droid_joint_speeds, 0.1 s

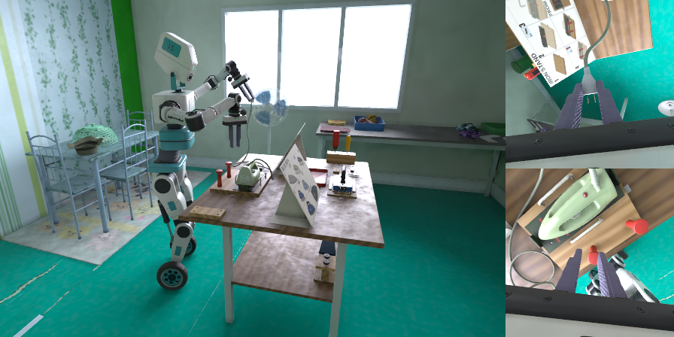R joints 86 56 -70 111 -86 106 117, 418 -264 231, -1 0 -100, -88 -47 1, 30. L joints 121 51 -84 104 -91 96 -65, 522 250 431, 54 2 -84, -75 47 -47, 26. Torso joints 388. Base. Camera 479 -2008 679, 2 95 -32, 100 -2 0

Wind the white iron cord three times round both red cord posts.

[0.11, -0.62, -0.23, -0.63, -0.12, -0.11, -1.42, 0.77, 0.00, -0.02, 0.00, -0.02, 0.00, 0.01, -0.01, 0.87, -0.005, 0.000, 0.000, 0.00]
